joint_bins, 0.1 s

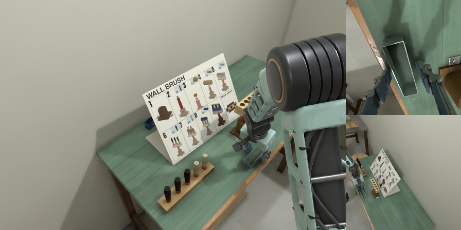R joints 20 28 -24 123 -12 18 61, 337 -352 29, 1 -34 -94, 100 2 0, 57. Torso joints 274. Base. Camera 139 224 751, 56 -47 -69, -68 -73 -5

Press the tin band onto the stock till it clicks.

128 128 128 128 128 128 128 45 128 128 128 128
